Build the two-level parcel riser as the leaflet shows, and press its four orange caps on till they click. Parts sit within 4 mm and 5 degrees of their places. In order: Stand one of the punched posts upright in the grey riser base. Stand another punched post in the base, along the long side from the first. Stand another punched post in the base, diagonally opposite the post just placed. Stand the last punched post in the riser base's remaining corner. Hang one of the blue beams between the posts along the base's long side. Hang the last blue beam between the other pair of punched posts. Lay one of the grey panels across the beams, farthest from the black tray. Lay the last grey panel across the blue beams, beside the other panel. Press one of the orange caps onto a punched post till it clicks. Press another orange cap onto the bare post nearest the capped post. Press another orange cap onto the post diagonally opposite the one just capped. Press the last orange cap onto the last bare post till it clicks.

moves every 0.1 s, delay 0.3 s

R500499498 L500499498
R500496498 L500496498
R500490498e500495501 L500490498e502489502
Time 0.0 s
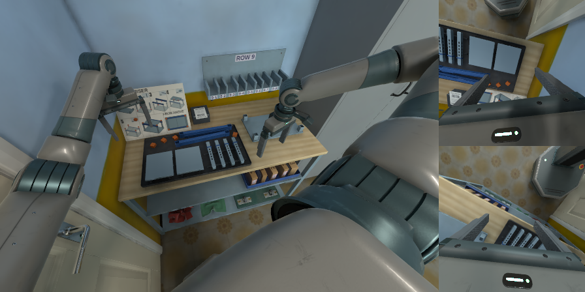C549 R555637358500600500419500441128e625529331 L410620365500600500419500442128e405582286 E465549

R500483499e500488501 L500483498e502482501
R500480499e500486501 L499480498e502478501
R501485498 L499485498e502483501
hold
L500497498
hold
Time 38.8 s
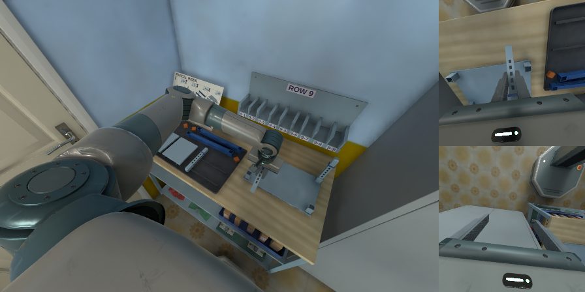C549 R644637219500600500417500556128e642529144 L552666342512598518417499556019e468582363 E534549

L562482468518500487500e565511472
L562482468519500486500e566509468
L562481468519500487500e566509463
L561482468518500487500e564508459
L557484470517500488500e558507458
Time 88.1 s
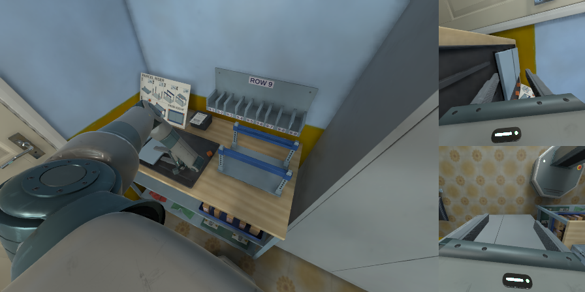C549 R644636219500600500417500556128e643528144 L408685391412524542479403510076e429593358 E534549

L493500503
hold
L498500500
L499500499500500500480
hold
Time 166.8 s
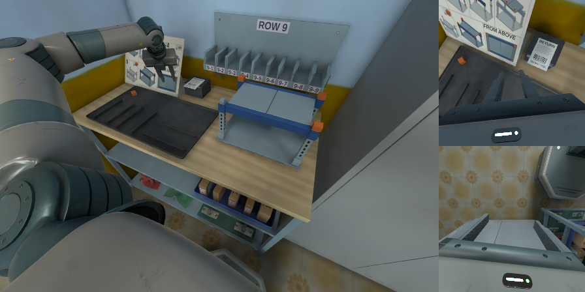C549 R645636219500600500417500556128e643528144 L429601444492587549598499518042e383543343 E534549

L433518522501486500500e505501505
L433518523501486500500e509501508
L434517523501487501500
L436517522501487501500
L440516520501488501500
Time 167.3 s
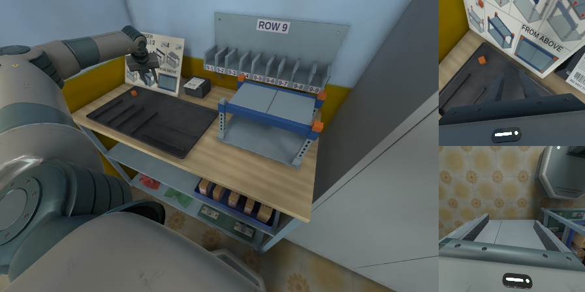C549 R645636219500600500417500556128e643528144 L401610453482587546593500537042e383545343 E534549

L447514517501489501500
L457511514501491500500
L470507510501494500500
L481503506500496500500
L490501504
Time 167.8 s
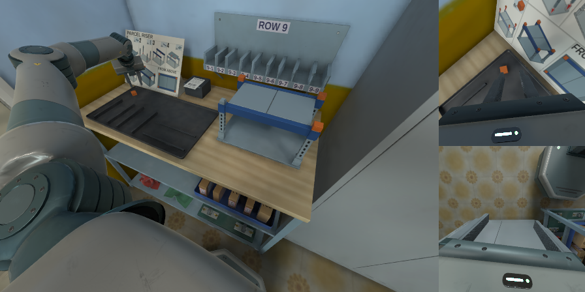C549 R645636219500600500417500556128e643528144 L376617462474587542585500553042e391547349 E534549

L494500501500498501500
hold
hold
hold
hold
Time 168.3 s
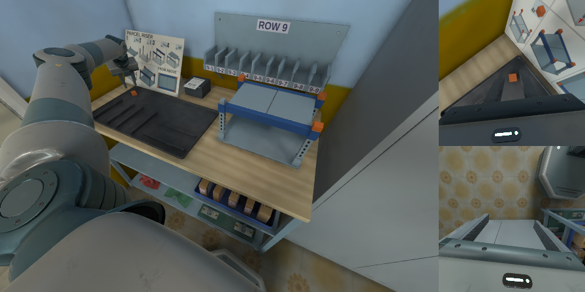C549 R645636219500600500417500556128e643528144 L369619464472587541582500557042e395549353 E534549

hold
hold
L502498498
hold
hold
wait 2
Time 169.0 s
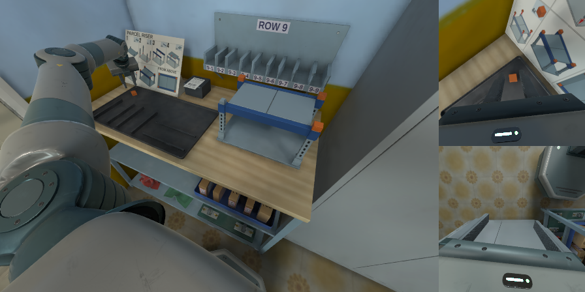C549 R645636219500600500417500556128e643528144 L369619464471587541582500557042e395549352 E534549

L500506499
L500514499
L500524498
L501529498501501500500
L501527498
L500520498
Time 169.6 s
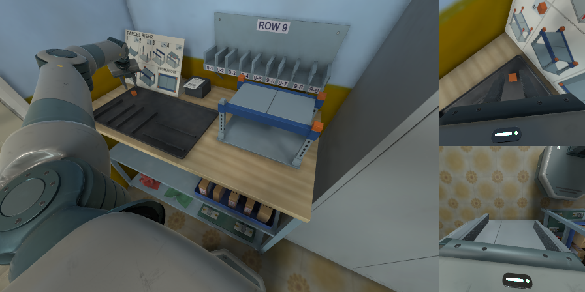C549 R645636219500600500417500556128e643528144 L369623464471587541582500557042e396551353 E534549

L500511498
hold
hold
L501498499500500499460
L500498499500500500460
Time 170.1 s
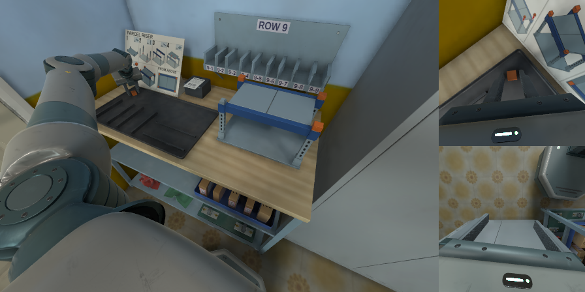C549 R645636219500600500417500556128e643528144 L369631464472586542583500556042e396554353 E534549

L500498499500500500466
hold
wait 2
L500492499
L501483498
L504468496500501500500
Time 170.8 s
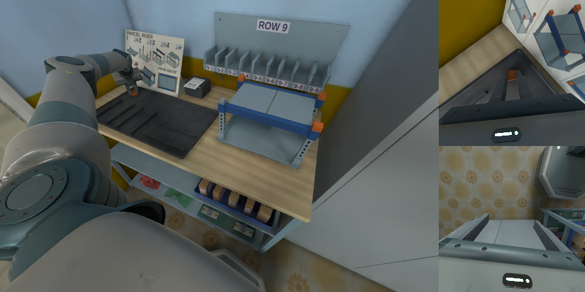C549 R645636219500600500417500556128e643528144 L370631464472586542583500556025e396554353 E534549

L510455492500502500500
L522450484500505500500
L533451476500507500500e466479473
L542457469500510500500
L548463465500511499500
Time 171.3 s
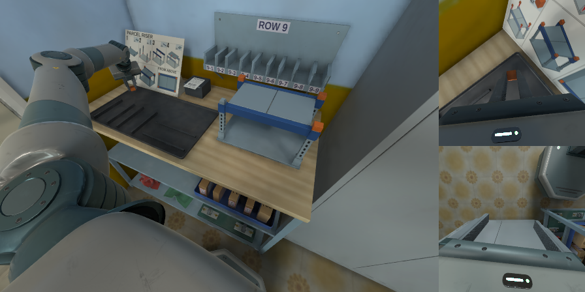C549 R645636219500600500417500556128e643528144 L373619462473586542584500554025e390549349 E534549

L551468463499512499500
L553470463499512499500
L553471462499512500500
L553471462499512500500
L554471462500513500500
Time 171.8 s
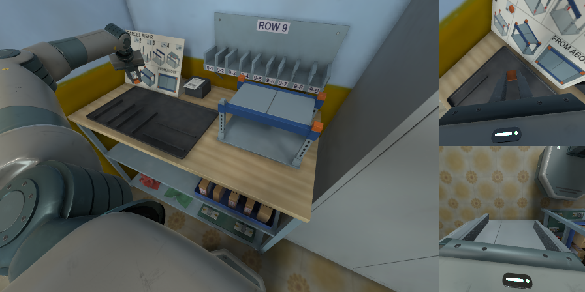C549 R645636219500600500417500556128e643529144 L392604449480586546591500541025e377546338 E534549

L554471462499513500500
L555472461499513499500
L554473461499513499500
L554474461499513499500
L555475461499513500500
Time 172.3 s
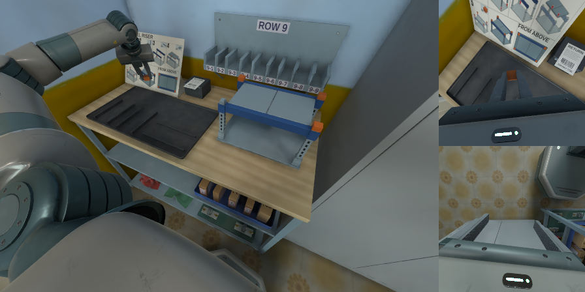C549 R645636219500600500417500556128e643529144 L414592434488586549597500524025e372547333 E534549

L556475460499513500500e507488506
L556476460499513500500e509486508
L556477460499513500500e510484509
L556480459499513500500
L557482459499513500500
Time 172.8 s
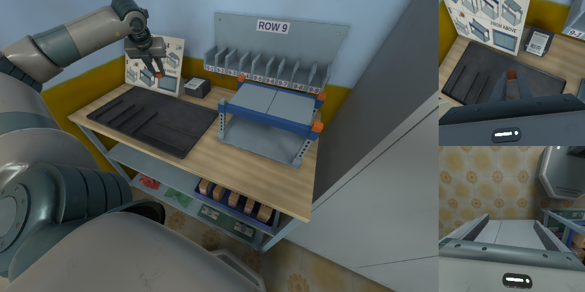C549 R645636219500600500417500556128e643529144 L437582419497586551600500507025e373544334 E534549

L557484459499513499500
L558486459499514499500
L558489458499514500500e522479516
L558492458499514500500e524476516
L558494458499514500500e528475517
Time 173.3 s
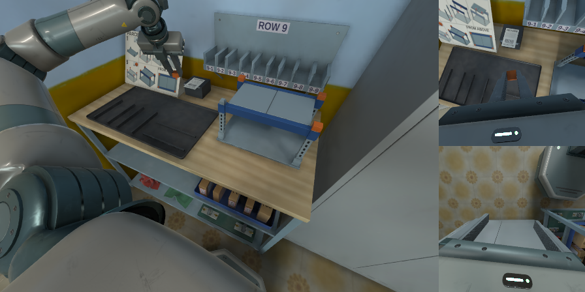C549 R645636219500600500417500556128e643529144 L460574402506586550599500488025e379538339 E534549

L558495457499514499500e530476517
L557497458499513499500e534476518
L555498459499513499500e535476517
L551500462500512500500
L541507468500510500500
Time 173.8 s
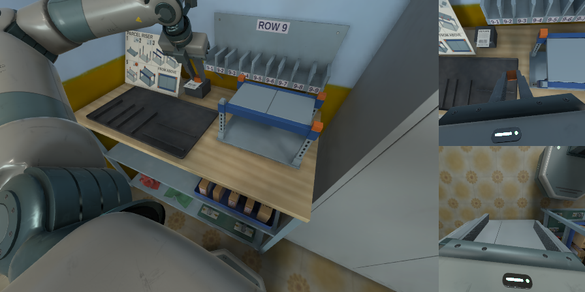C549 R645636219500600500417500556128e643529144 L484571385515586548595500469025e390528346 E534549

L531514477500508499500
L518516486
L508513493
L502509497
hold
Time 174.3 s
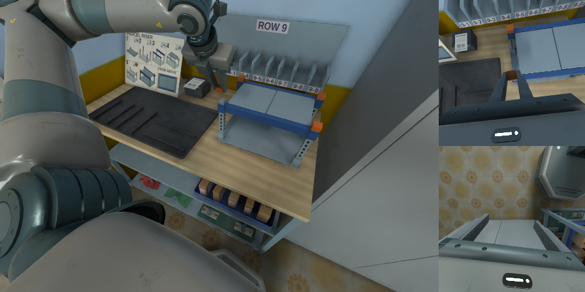C549 R644636219500600500417500556128e643529144 L501575374522586546590500457025e402522352 E534549

hold
hold
L499500499
hold
hold
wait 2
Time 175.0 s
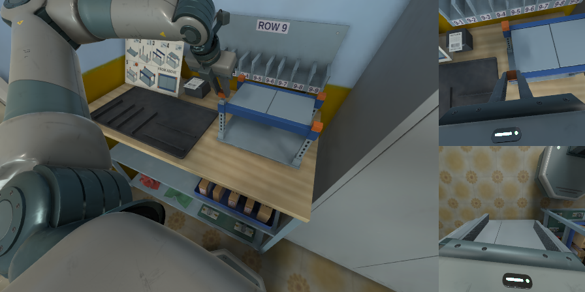C549 R645636219500600500417500556128e643529144 L502577373523586545590499456025e402523353 E534549

L498500500
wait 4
L498505500500500501500
L497510500
L498515499
L498516499
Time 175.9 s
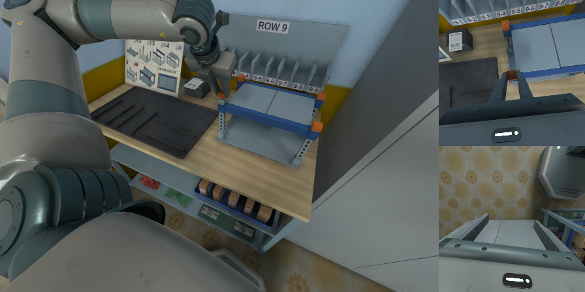C549 R645636219500600500417500556128e643529144 L502578373522586545590500456025e402524353 E534549

L499516499
L499516499
L499515500
L498515499499500501500e502503502
L498515500
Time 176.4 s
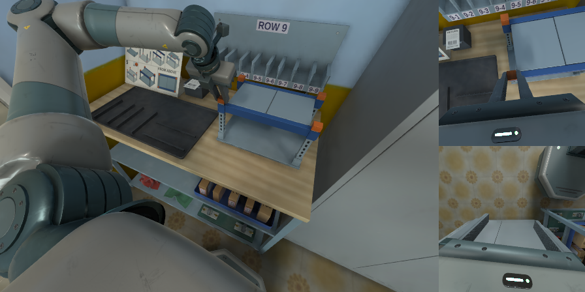C549 R645636219500600500417500556128e643529144 L501584373522586546590500456025e402527354 E534549

hold
hold
hold
L497510500
L497506500
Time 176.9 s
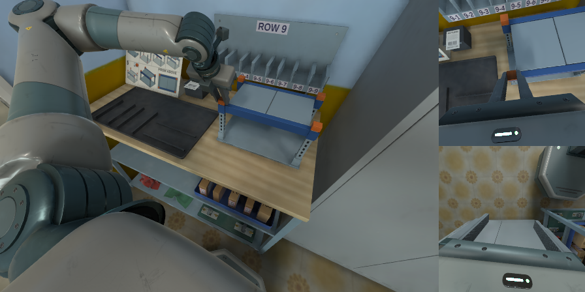C549 R645637220500600500417500556128e643530145 L502584374523585547590500456025e402527354 E534549

L498503500
L498501500498500501517
L498500500
hold
hold
L498497498
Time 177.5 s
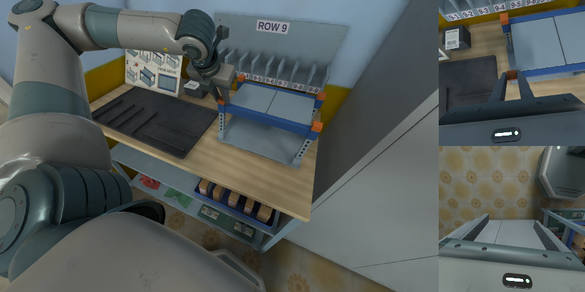C549 R645636219500600500417500556128e643529144 L501585373522587545590500456042e402526353 E534549

L497493496
L495486493500500500540
L488475489500500500540
L479466487500500500540
L464463493500500500512e467498479
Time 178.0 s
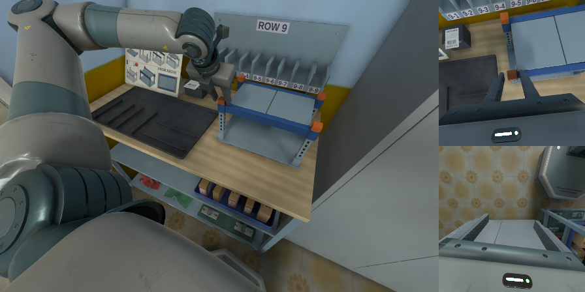C549 R645636219500600500417500556128e643529144 L501583373522587545590500456042e402526353 E534549

L451466500
L441470507
L438472511
L438473512
L441474511
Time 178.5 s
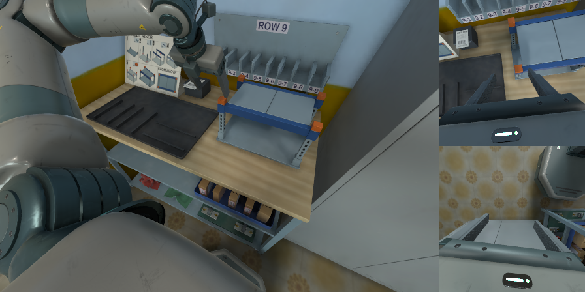C549 R645636219500600500417500556128e643528144 L489570370522587545590500456090e388527344 E534549

L449478509
L458482507
L469487505
L479491503
hold
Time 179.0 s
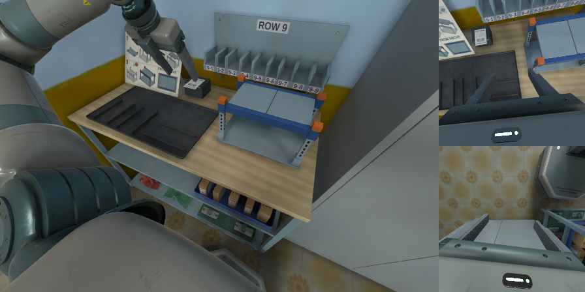C549 R645636219500600500417500556128e643529144 L465560375522587545590500456090e374538334 E534549

L495497501
L498499500
hold
hold
hold
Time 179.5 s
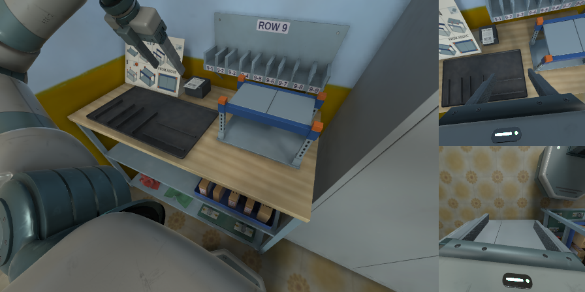C549 R645636219500600500417500556128e643529144 L458557376522587545590500456090e371540332 E534549

hold
hold
hold
hold
hold
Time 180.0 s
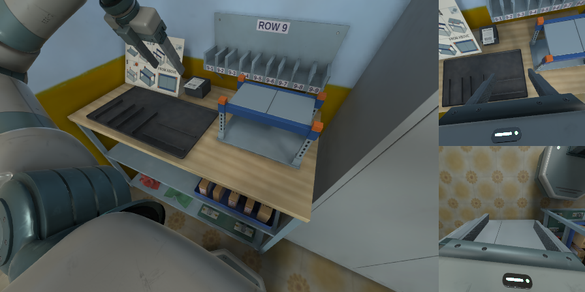C549 R645636219500600500417500556128e643529144 L458557376521587545590500456090e371540332 E534549

hold
hold
hold
hold
hold
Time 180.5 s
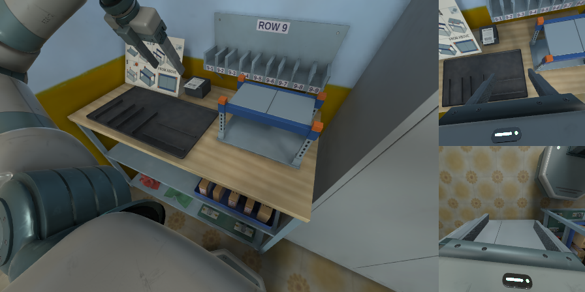C549 R645636219500600500417500556128e643529144 L458557376521587545590500456090e371540332 E534549

done
